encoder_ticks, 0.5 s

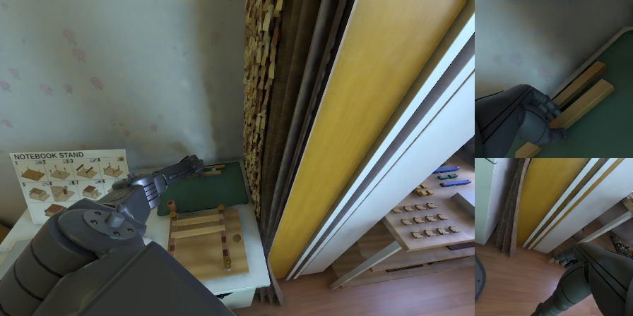R joints -25 38 -33 86 -10 -17 42, 223 -260 632, -9 -3 -100, 95 29 -10, 81, tips 13 -10 103, 18 89 104, 3 90 105, -11 90 102, -24 88 86. L joints 28 46 -41 46 24 -33 61, 521 557 769, 4 4 -100, -72 -69 -5, 15, tips 12 -25 104, 19 -52 106, 5 -52 105, -8 -34 49, -18 -33 44. Torso joints 821. Base. Head 35 45. Camera 118 47 1494, 58 41 -70, 58 -81 0
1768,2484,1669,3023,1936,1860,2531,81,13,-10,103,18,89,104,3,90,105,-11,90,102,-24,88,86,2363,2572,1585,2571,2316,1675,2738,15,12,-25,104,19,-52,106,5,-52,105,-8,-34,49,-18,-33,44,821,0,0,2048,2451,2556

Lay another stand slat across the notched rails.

1769,2484,1670,3022,1935,1861,2531,81,13,-10,103,18,89,104,3,90,105,-11,90,102,-24,88,86,2313,2716,1620,2834,2374,1528,2763,0,14,-41,99,18,-42,103,4,-46,102,-8,-35,48,-18,-34,44,822,0,0,2048,2450,2556
